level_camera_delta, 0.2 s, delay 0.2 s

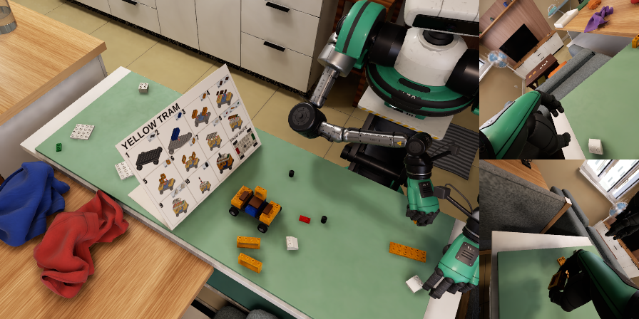R 494 952 552, 0 100 0, 21 0 -98, 15, tips 15 25 124, 15 66 125, 7 45 63, -10 42 56, -22 41 51. L 440 854 337, -1 100 0, 59 0 81, 39, tips 15 -20 125, 24 -74 126, 6 -74 126, -10 -40 66, -21 -39 59. Base. Camera 1017, 0 78 62, 100 0 0

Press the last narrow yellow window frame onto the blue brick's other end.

R424451502501484499485t502522494i503479493m500499500r500500500l501499500 L500500500500500500499t500499499i500500500m500500499r500500500l500500500 B500500500
